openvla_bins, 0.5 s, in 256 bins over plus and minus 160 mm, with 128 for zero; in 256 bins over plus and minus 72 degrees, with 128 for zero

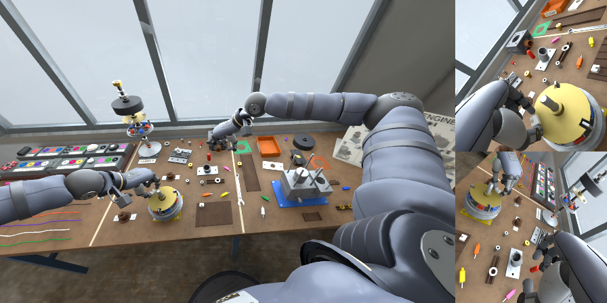R -19 -5 595, 0 71 71, -98 -13 12, 20, tips 17 22 106, 17 72 108, 6 43 74, -10 40 66, -21 39 60. L -279 146 567, 2 67 74, -48 66 -58, 11, tips 15 -28 124, 15 -66 126, 6 -43 69, -10 -40 62, -22 -40 56. Base. Head -24 45. Camera 1390, 0 -71 -71

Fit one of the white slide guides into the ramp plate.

128 128 128 128 128 128 55 128 128 128 128 128 128 128 128 128 128 128 128 128 128 128 128 121 121 128 128 128 29 128 128 128 128 128 128 128 128 129 128 128 129 128 128 129 128 128 128 128 128
